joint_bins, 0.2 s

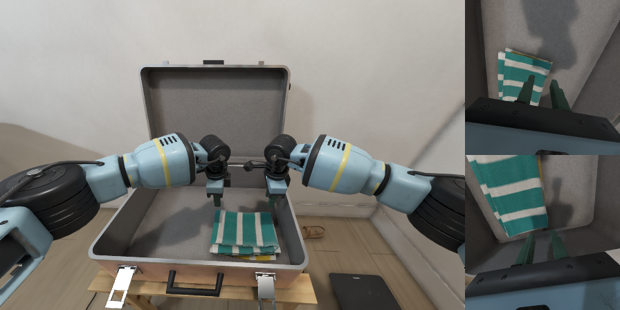R joints 123 24 -88 78 -98 87 -35, 633 -130 162, 4 0 -100, 100 -2 4, 32. L joints 126 11 -93 68 -94 84 144, 639 51 157, 3 0 -100, 100 -4 3, 32. Torso joints 185. Base. Head 0 34. Camera 272 0 596, 82 0 -57, 0 -100 0

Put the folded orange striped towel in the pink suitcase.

128 128 128 128 128 128 128 74 128 128 128 129 128 128 129 74 128 128 128 128 128 128
